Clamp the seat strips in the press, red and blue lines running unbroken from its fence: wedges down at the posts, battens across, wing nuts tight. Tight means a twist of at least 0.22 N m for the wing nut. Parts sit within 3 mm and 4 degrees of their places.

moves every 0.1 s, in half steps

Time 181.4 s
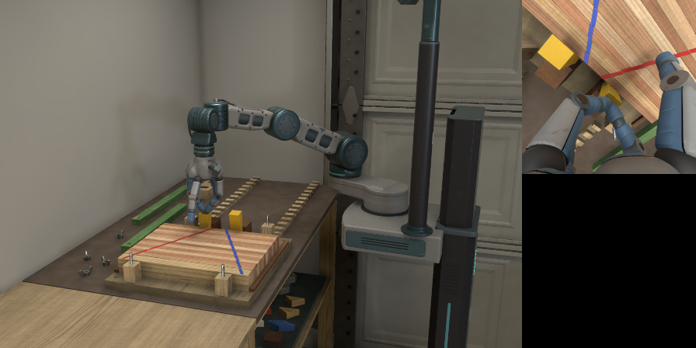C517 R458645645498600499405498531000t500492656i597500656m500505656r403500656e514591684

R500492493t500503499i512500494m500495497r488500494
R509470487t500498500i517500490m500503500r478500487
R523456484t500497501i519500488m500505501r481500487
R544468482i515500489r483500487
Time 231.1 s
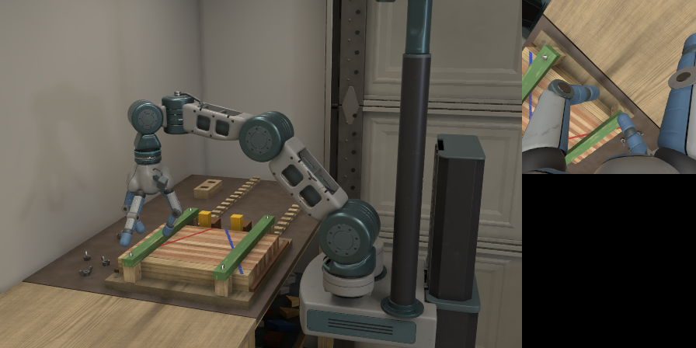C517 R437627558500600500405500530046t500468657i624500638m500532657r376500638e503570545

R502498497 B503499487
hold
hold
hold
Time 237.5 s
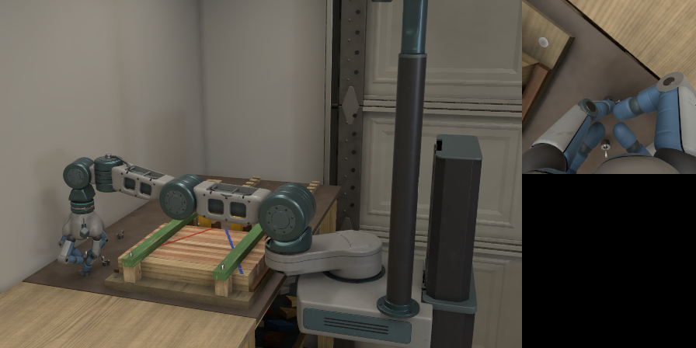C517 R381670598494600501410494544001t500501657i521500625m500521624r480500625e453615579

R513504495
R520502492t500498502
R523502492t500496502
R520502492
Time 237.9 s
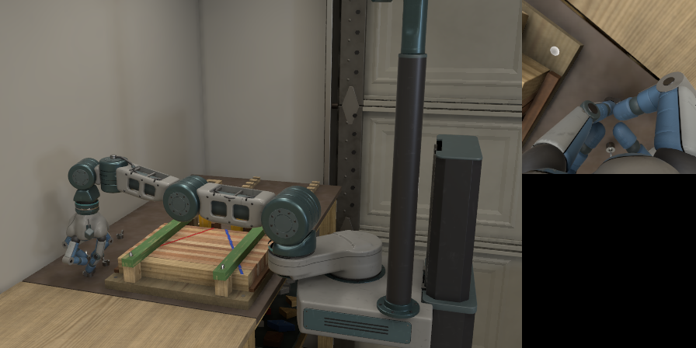C517 R385670597494600501410494544000t500503656i521500625m500521624r480500625e456615576

R512502496t500495502
Rt500495503
Rt500495503
Rt500495503
R503500499
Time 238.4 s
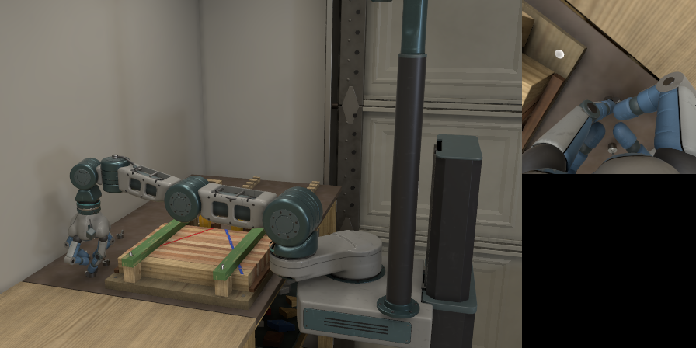C517 R385669597494600501410494544001t500501657i521500625m500521624r480500625e457615575

R503482499t500495502
R501462503500498500500t500495502
R495454518503486502500t500500499
R488462538507470505500t500503499
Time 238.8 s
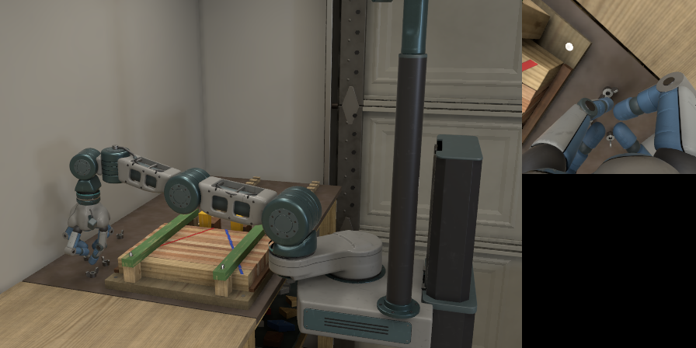C517 R385662599493600502408493537005t500497659i521500625m500521624r480500625e457610576

R481476560509452508500
R476486573512440511500t500502499
R474492579514436512500
R474494577514438512500e499514550
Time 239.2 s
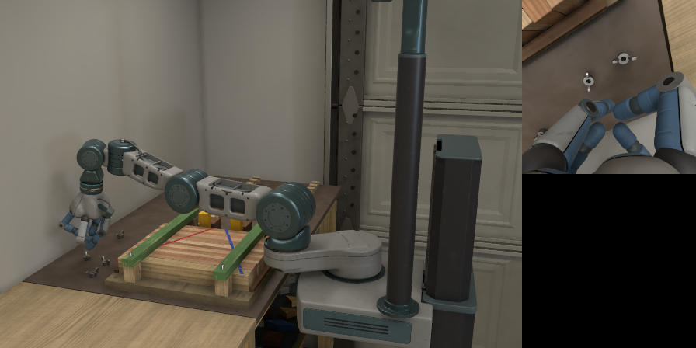C517 R381660612485599506401485501002t500500658i521500625m500521624r480500625e455614588

R479494566510448510500e504498529
R485494546509460508500e505490525
R490496525505478506500e503494517
R496498512e502498504
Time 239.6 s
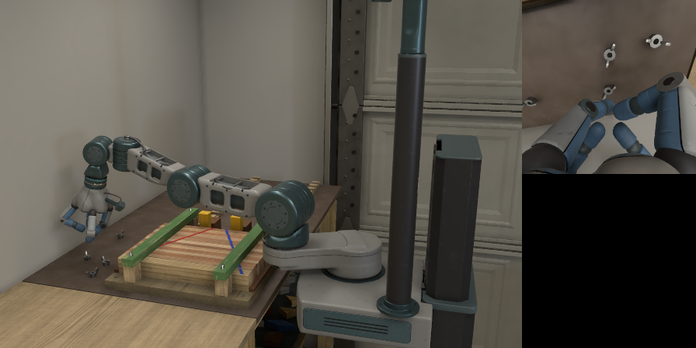C517 R377658623478597507406481471002t500500657i521500625m500521624r480500625e456613594

hold
R499500497500500500500
hold
R500500500
R500500500
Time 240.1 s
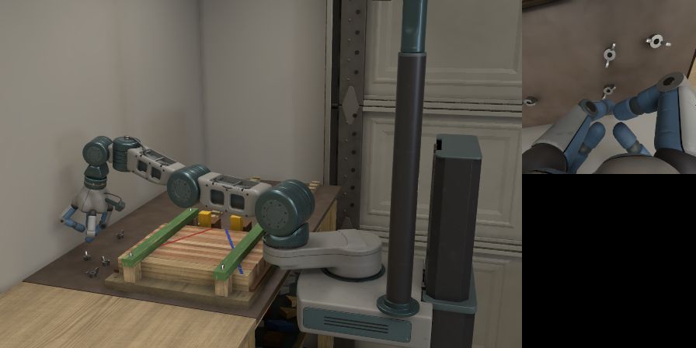C517 R377659623478597507407481470002t500500657i521500625m500521624r480500625e456613594

R494514501500504500500
R488532504499508502500e496524492
R487542505499510502500e494518488
R489538505500510500500e492510487
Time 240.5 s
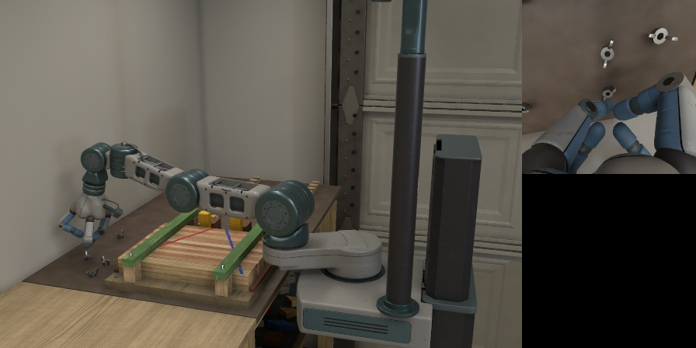C517 R375664624477597507405480475002t500500657i521500625m500521624r480500625e455616593

R493532503e496510488
R499530502e500508490
R500518500e500502493
Re498492496
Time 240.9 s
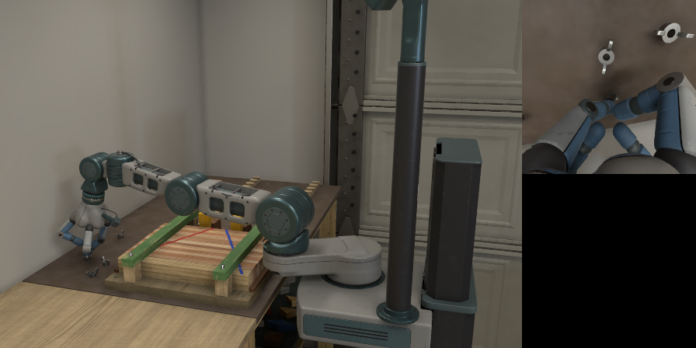C517 R374670624478597507405480477001t500501657i521500625m500521624r480500625e454617591

R502504501
R509504501
R519502504e514484488
R529502508t500498502e523468482
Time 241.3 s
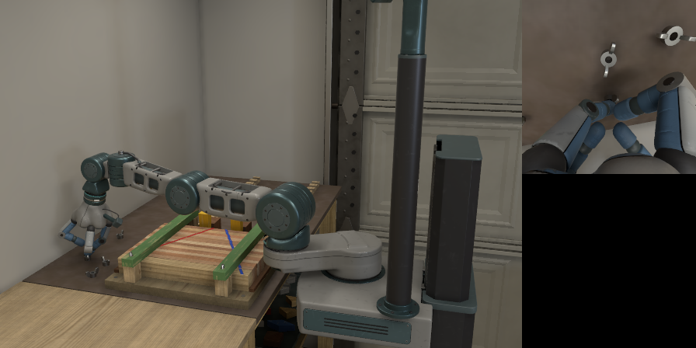C517 R376670624478597508405480477000t500502656i521500625m500521624r480500625e456615590

R538500512t500497502e530470482
R542500512t500496502e530480485
R546500515t500496502e530492485
R547500513501500498500t500495503e531498487
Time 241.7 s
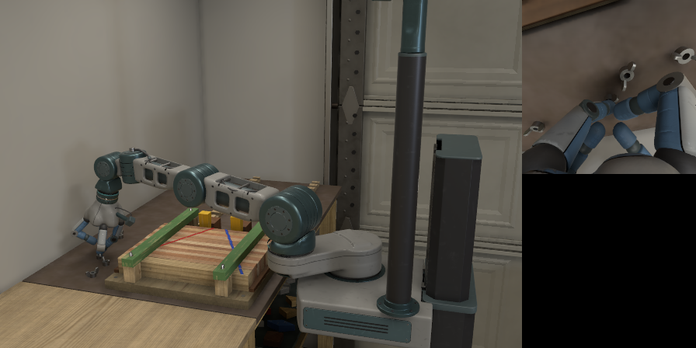C517 R383670626477597508405480477000t500502657i521500625m500521624r480500625e462610587

R544502514
R542502512
R538500512
R532502510501500498500t500495502
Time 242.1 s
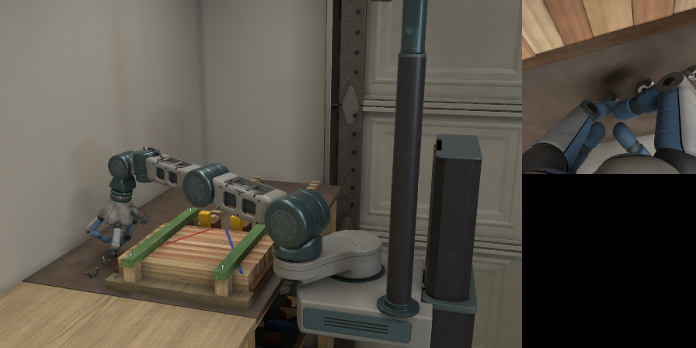C517 R393670629477597508405480477001t500501658i521500625m500521624r480500625e468609585

R518502505
Rt500495502
hold
hold
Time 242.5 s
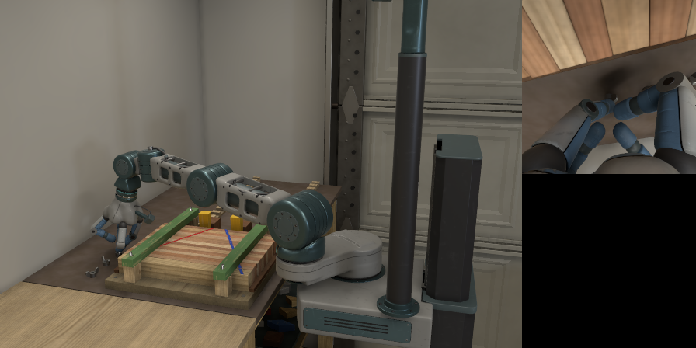C517 R396670630478597509405480476002t500500658i521500625m500521624r480500625e469609584

hold
hold
R498480499
R498460503
R495452525502500501500t500501500
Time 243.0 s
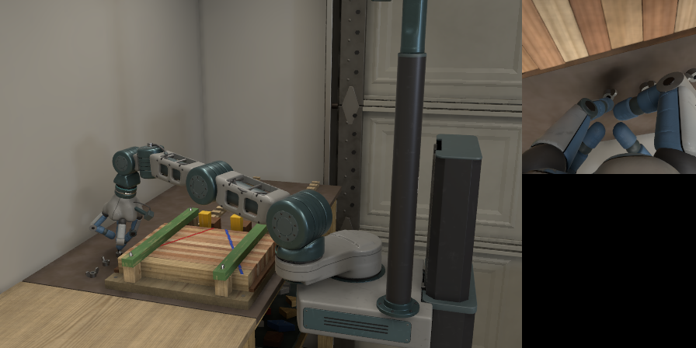C517 R396666630478597509405481476005t500497659i521500625m500521624r480500625e469607584

R492462553504498501500t500503499
R488478577504494501500t500503498
R486486590504492501500
R487490596506494502500t500501499
